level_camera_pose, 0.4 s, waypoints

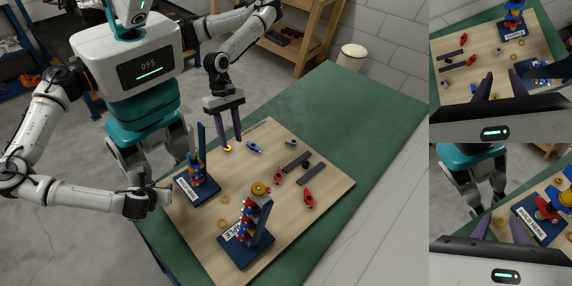R -186 795 468, 5 75 66, 100 0 -7, 51. L 61 641 556, 20 90 -39, -88 -1 -48, 46. Base. Camera 835, 0 76 65, 100 -1 0
R453699367505575566600500493051 L515660389520590461412499452046 B500500500

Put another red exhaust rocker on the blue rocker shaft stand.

R453699367505575566600500493052 L546673377515584448404500471046
